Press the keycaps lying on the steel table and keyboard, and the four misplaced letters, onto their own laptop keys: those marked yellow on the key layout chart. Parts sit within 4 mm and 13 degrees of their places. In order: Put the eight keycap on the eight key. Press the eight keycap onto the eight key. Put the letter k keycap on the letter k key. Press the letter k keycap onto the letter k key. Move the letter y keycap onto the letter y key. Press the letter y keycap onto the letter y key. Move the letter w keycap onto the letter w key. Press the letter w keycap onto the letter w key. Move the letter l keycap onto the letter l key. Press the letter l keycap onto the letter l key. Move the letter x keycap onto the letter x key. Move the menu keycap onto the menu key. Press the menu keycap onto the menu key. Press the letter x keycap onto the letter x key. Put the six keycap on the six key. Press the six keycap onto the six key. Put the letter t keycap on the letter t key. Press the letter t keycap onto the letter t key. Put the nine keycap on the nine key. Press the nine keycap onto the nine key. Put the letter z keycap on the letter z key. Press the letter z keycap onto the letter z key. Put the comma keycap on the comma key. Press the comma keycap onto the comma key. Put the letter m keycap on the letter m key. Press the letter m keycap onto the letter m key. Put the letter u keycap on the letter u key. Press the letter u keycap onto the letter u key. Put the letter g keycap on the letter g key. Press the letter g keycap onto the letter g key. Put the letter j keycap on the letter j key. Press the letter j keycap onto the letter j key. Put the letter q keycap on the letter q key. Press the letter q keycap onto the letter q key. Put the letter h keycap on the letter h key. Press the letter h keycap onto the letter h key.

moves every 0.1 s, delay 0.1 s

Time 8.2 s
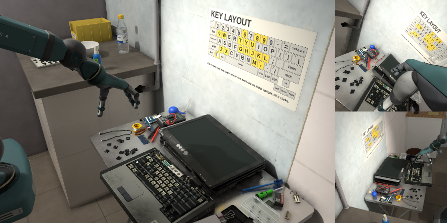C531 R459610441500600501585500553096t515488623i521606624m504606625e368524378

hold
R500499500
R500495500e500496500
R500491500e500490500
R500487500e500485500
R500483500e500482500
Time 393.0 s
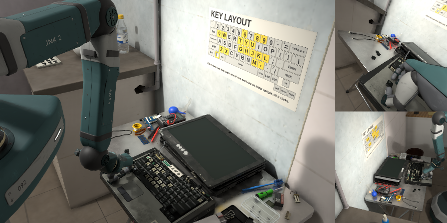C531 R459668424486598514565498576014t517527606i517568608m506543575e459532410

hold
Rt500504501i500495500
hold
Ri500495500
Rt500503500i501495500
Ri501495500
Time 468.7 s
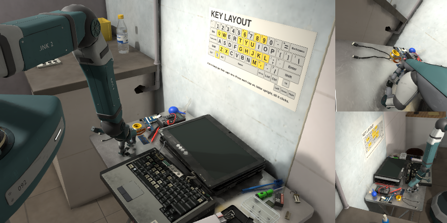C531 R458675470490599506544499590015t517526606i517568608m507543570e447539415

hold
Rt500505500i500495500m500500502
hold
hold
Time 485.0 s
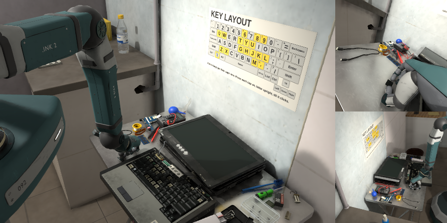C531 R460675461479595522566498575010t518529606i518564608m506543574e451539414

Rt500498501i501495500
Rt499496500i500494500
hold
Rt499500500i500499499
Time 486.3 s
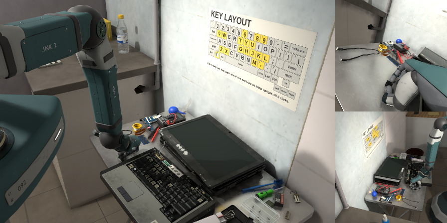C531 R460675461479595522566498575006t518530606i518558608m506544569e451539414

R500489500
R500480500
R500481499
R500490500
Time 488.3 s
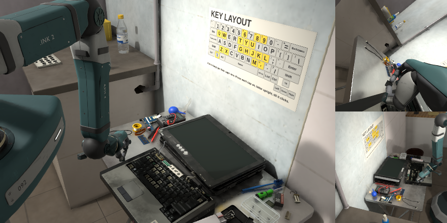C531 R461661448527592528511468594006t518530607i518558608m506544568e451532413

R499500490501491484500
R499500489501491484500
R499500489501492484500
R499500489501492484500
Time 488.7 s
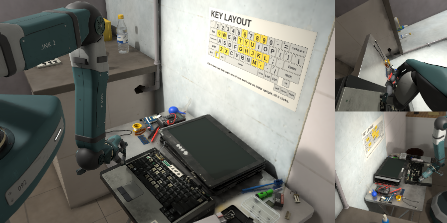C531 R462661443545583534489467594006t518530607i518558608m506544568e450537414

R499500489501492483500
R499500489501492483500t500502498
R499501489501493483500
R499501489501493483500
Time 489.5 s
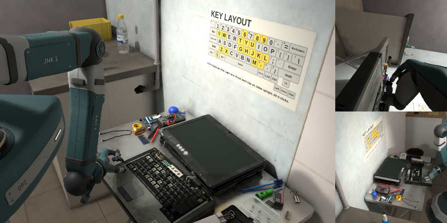C531 R461660434572551548456480587005t518531606i518559609m506544568e449551414

R500502488501496482500
R499503488501496482500
R499504489501496482500
R499509491501497485500
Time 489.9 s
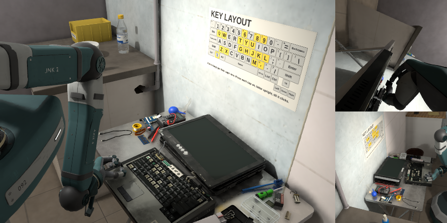C531 R461660430579529553446493584005t518531606i518558609m506544568e448560412

R500513493501498489500
R500510496
R500505499500500499500
R499503499
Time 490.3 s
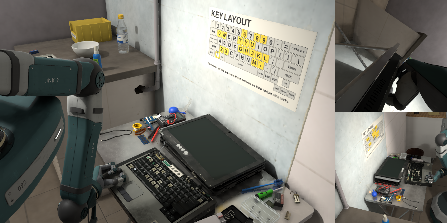C531 R461664427581518555444500583005t518531606i518558609m506544568e447569410

R498502498
R497502497499499500500
R496502497
R495501497500499500500t500500501i501496498
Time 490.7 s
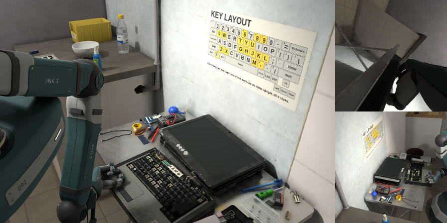C531 R460665427581518556443500582005t517531605i518559609m506544568e447570409

R495501497
hold
R499500499
R500500499500500500500
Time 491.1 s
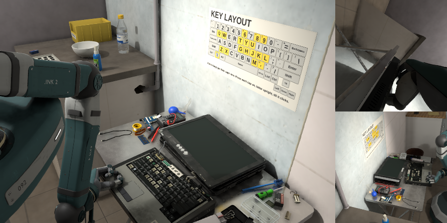C531 R459665426580518557442500582006t517530607i518558609m506543568e445571409

hold
R500500500t500501499i500498499
Ri500499500
Rt500499500i500501500
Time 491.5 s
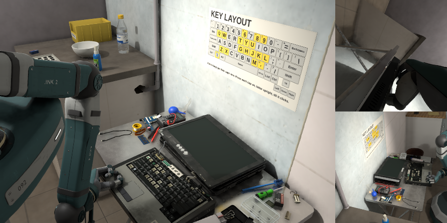C531 R459665426580518557442500582006t517530607i518558609m506543568e446571409

Rt500496500i500503500
Rt500494500i500506499
Rt500494500i499511499m500500502
Rt500497500m500500504
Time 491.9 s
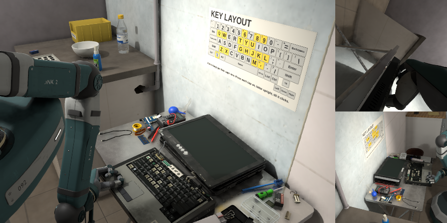C531 R459665426580518557442500582012t517526607i518562608m506543568e446571409

Ri499505500m500500505
Rt500501500
Rm500500502
R500499500
R500495500
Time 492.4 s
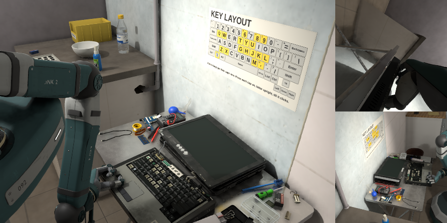C531 R459665426580518557442500582017t517524607i517569608m506543574e446571409

R500491500
R500489500
R500489500
R500493500
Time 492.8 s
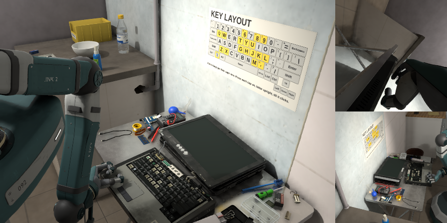C531 R459662426580518557442500582017t517525607i517569608m506543574e446568410

hold
hold
R502499499499503513500i500499499
R503498498499507525500t500502499i500497499m500500499
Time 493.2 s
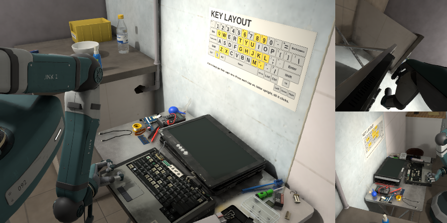C531 R459660426580518557442500582017t517525607i517569608m506543574e446567411

R503498499499509529500t500500499i500499500m500500501
R503498499499510529500t500502499i500498499m500500499
R503498499499511528500t500501500i500500501m500500501
R503498499499512528500t500500501
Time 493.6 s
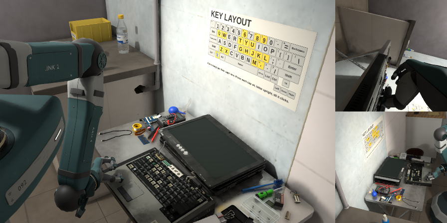C531 R460660425572551547457480588015t517526606i517568607m506543574e450556412

R504498499499513528500
R504498499499514527500
R503498499499515527500
R503498499500516526500
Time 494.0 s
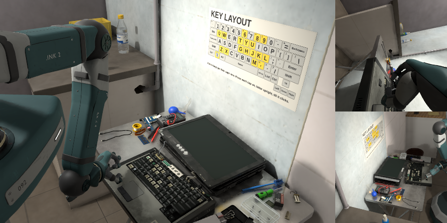C531 R460661424553578534486469594014t517526607i517568608m506543574e454546412

R503498498500517525500i500500499
R504498498500518525500
R504499498500518524500
R503499499500519524500
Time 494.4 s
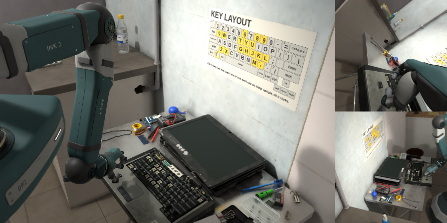C531 R461661423526594524523470593015t517526607i517568608m506543574e457536411

R503498499500520523500
R503498498499520522500
R503499498499521522500
R503499498499520520500
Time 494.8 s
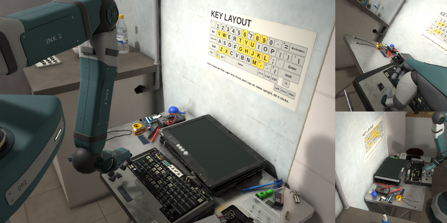C531 R461661422498598520557485581015t517526607i517568607m506543574e460529409

R502499499500513512500
hold
hold
hold
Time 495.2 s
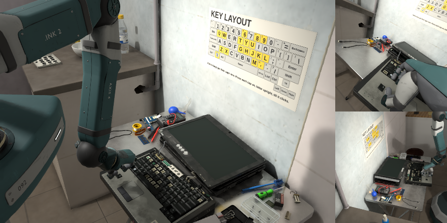C531 R461660422483596522574498567015t517526607i517568607m506543574e461526408

hold
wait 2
R497507503499498500500
R493514505499497500500
R493515505500497500500
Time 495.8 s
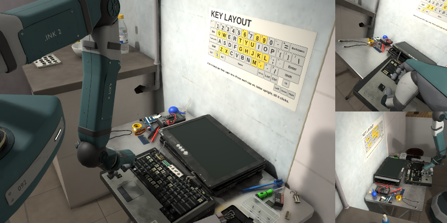C531 R460661422483596521573498568015t517526607i517568607m506543574e461527408

R495513504500498499500
R497510502
R499507501500499500500
R500504500
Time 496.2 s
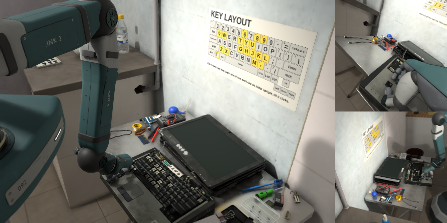C531 R458667424483596520571498571015t517526607i517568607m506543574e459533410

R500502500500500500500
hold
hold
Rt500505500i500495500
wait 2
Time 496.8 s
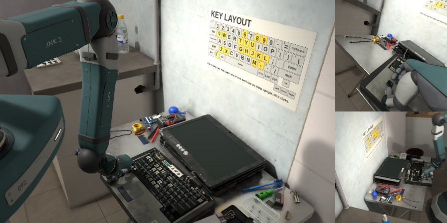C531 R458668424482596520570498571014t517527606i517567607m506543574e459533410

Ri500495500
Rt500501501
R501501500t500497501i501495500
Rt500496501i501495500
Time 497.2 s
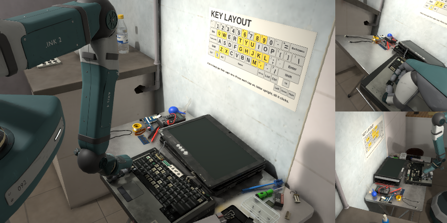C531 R458668424482596520570498571006t518531606i518561608m506543574e459533410

Ri500497500
Rt500502500i500499499m500500499
Rt500504500m500500497
Ri500499499
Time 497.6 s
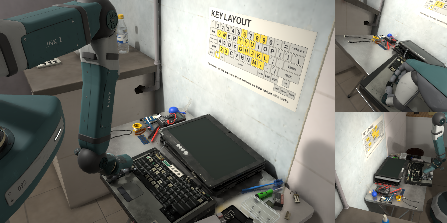C531 R458668424483596520570498571007t518529606i518558608m506543574e459533410

Rm500500497
Ri501496498m500500497
Rm500500497
R501501500498497498500
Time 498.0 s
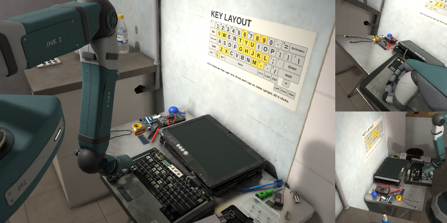C531 R458668424482596520570498571005t518532606i518560608m506543570e459533410

R500501501495493496500m500500497
R500501501494489494500
R500501501494488493500
R500501500495490494500
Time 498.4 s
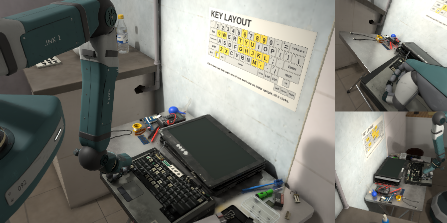C531 R458668424486598513563499578005t519532606i518560608m506543567e458531410

R500501500
hold
hold
Ri500498499
Rt501500500i500499500
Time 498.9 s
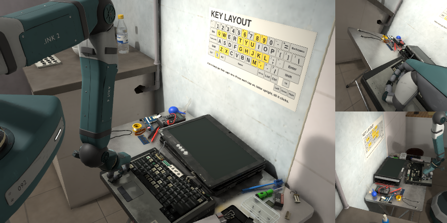C531 R458668424491599508556499583005t519532606i518560608m506543566e458530410

Rt500497500i500502500
Rt500495502i500504500
Rt499493501i499509500m500500502
Rt498492502i498509500m500500505
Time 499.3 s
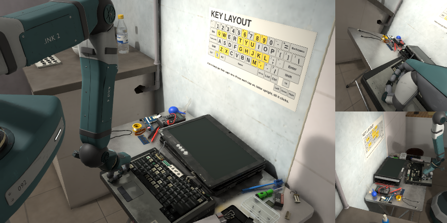C531 R458668424491599508556499583007t519530606i518561608m506543566e458530410

Rt498493501i499505500m500500506
Rt498495500i500501500m500500505
Rt498496500i500499500
Rm500500502
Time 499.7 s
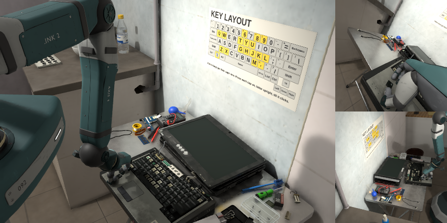C531 R458668424490599507556499583017t517524606i517569608m506543572e458530410

Rt499499500
Rt500503500i500497499m500500499
Rm500500497
hold
Rt500503500i500498500m500500497
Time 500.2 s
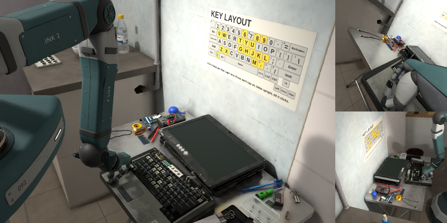C531 R458668424490599507556499583016t517524606i517567607m506543573e458530410

R500500500501502501500t500502500i500499500m500500497
R500499499503507504500
R499500498504507504500t501501500i500499500m500501498
R499501498502504502500t501501500
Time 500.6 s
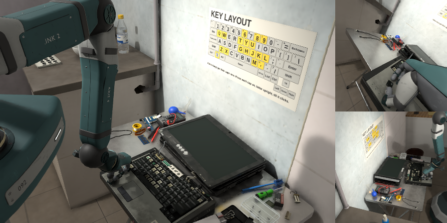C531 R458668424488599510560499580012t517527606i518565607m506543569e458531410

Ri500498500
Rt500501500
hold
Rt500501500i500499500
Rt500501500i500499500
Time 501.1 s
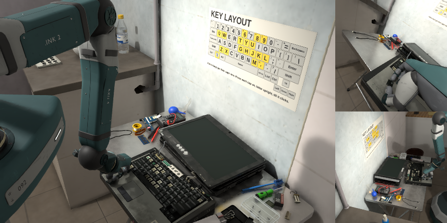C531 R458668423486598512563499578010t517528605i518563607m506544568e458531410

hold
R500499500t500501500i500499500
R500496500i500499500
R500488500t500501500i500499500
